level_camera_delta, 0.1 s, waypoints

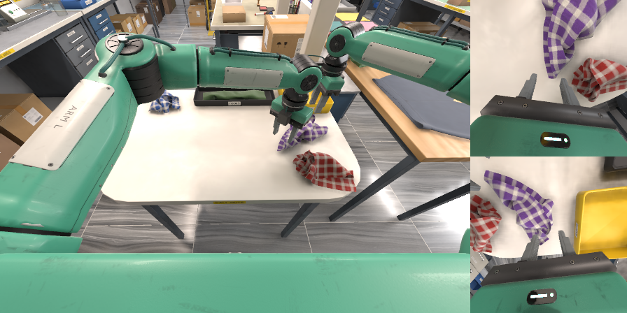R 293 383 532, -1 100 0, -9 0 100, 41. L 163 419 418, 0 100 0, 74 0 -67, 49. Base. Head 0 52. Camera 488, 0 79 61, 100 0 0

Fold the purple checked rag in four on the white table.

R500502500500500500497 L500502500500501500500 B500500500 E496499
